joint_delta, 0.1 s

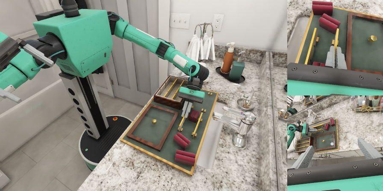R joints -6 75 60 130 -79 92 38, 404 -437 404, 71 27 -65, 9 -95 -31, 110. L joints 64 14 -62 66 -86 65 -52, 708 -72 69, 0 -74 -67, -100 0 0, 4. Torso joints 679. Base. Camera 822 -574 599, -43 65 -63, 86 50 -7

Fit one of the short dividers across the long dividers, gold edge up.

R500500500501500500501500 L518527499562483493584496 B500500500
